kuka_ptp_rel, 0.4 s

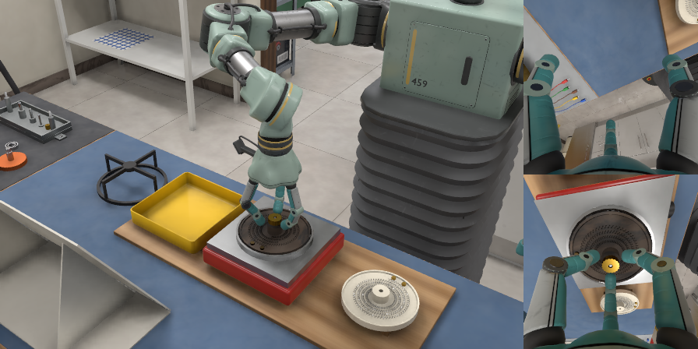R joints 99 28 -100 90 -113 101 69, 538 -130 113, 0 0 -100, -78 63 0, 36, tips 0 -26 146, 23 13 147, -23 13 146. L joints 110 52 -95 82 -125 128 -104, 528 369 239, 0 0 -100, 0 -100 0, 142, tips 0 82 147, 71 -41 147, -71 -41 147. Torso joints 356. Base. Camera 1244 338 779, -68 -48 -56, -57 82 0

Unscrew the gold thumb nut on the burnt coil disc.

R: PTP_REL {A1 -3.40, A2 0.21, A3 5.43, A4 -0.06, A5 -5.74, A6 5.48, A7 48.97}
R: GRIP(36.0)
